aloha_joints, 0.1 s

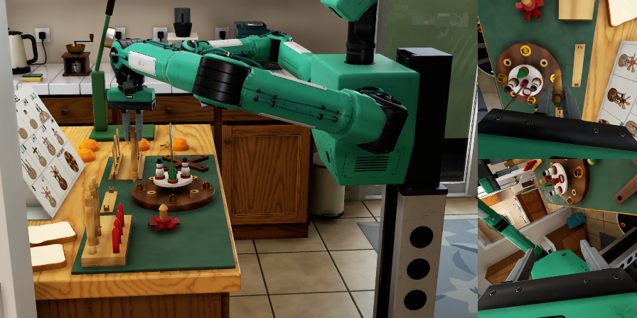R joints 123 77 -118 113 -19 68 -155, 454 -254 238, -16 90 -41, -15 -44 -89, 80. L joints 109 18 -99 79 108 -91 140, 643 41 191, 0 0 -100, 99 -17 0, 18. Torso joints 646. Base. Camera 529 1628 632, -9 -95 -30, -100 10 1
[1.905, 0.313, -1.724, 1.383, 1.890, -1.581, 2.447, 0.16, 2.142, 1.336, -2.056, 1.978, -0.329, 1.183, -2.712, 0.73, 0.646, 0.000, 0.000, 0.000]

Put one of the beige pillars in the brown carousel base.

[1.916, 0.215, -1.716, 1.372, 1.915, -1.566, 2.532, 0.08, 2.140, 1.337, -2.057, 1.979, -0.330, 1.181, -2.714, 0.73, 0.647, 0.000, 0.000, 0.000]
